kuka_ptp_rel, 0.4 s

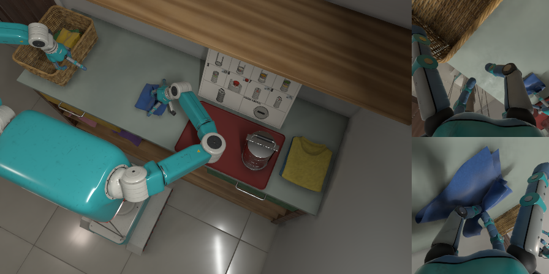R joints 60 48 -61 94 104 -57 -50, 472 -89 35, -5 67 -74, -6 74 67, 1, tips 0 -7 123, 95 0 109, 0 7 122, -95 0 109. L joints 131 77 -122 122 -70 64 57, 411 283 187, 13 0 -99, 99 0 13, 28, tips 0 21 123, 96 0 109, 0 -21 123, -95 0 110. Torso joints 380. Base. Camera -44 -583 1330, 31 14 -94, 40 -92 0

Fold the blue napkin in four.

R: PTP_REL {A1 -1.17, A2 0.16, A3 0.37, A4 -0.62, A5 0.60, A6 0.09, A7 -1.63}
R: GRIP(0.0)
L: GRIP(27.7)
